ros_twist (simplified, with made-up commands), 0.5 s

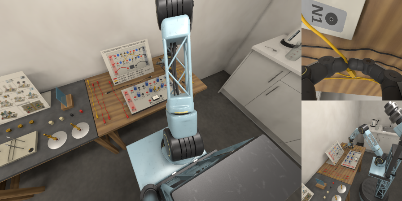R 697 -343 59, 12 -17 -98, 96 28 7, 0, tips 0 -18 157, 30 126 156, 0 2 160, -30 126 156. Base. Camera 4 173 789, 51 -24 -83, -43 -90 0

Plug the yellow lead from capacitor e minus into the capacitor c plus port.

twist: {linear: {x: -0.066, y: 0.110, z: 0.074}, angular: {x: 0.65, y: 0.20, z: 0.07}}
gripper: {position: 0.000}
thumb: {thumb_x: 0.000, thumb_y: 0.000, thumb_z: 0.000}
index: {index_x: 0.000, index_y: 0.000, index_z: 0.000}
middle: {middle_x: 0.000, middle_y: 0.000, middle_z: 0.000}
ring: {ring_x: 0.000, ring_y: 0.000, ring_z: 0.000}
cmd_vel: {linear: {x: 0.000, y: 0.000}, angular: {z: 0.000}}
